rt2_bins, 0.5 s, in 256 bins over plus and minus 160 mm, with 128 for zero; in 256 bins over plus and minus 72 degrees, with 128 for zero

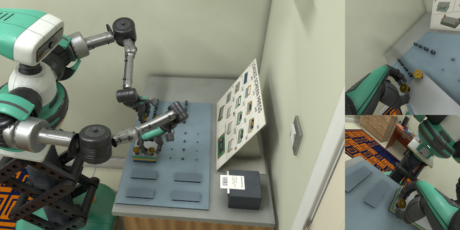R 480 -37 75, -1 1 -100, -100 1 1, 30, tips 15 25 124, 24 69 126, 7 70 126, -10 40 66, -22 39 59. L 420 152 79, 0 0 -100, -18 -98 0, 30, tips 15 -24 124, 24 -69 126, 6 -69 125, -10 -40 66, -22 -39 60. Base. Camera 680 -966 1080, -9 75 -66, 99 10 -2

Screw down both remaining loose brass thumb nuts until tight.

0 128 128 128 128 128 154 176 128 128 128 128 128 128 128 128 128 128 128 128 128 128 128 127 126 127 128 129 153 176 128 128 128 128 128 128 128 128 128 128 128 128 128 128 128 128 128 128
